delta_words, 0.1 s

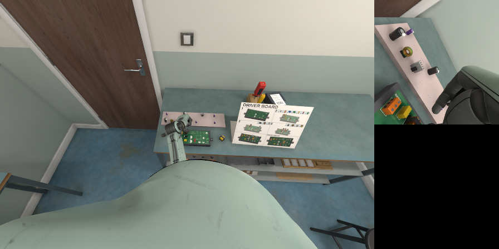R 5 862 525, 43 90 5, -3 -4 100, 9, tips 19 36 148, 21 76 150, 8 52 87, -13 48 79. Base. Camera 936, 0 84 54, 100 0 0

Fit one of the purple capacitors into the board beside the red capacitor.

R right 15 away 20 tipaway 1 ccw 10 tipright 2 close 1t500500500i500499500m500500501r500501500 B500500500
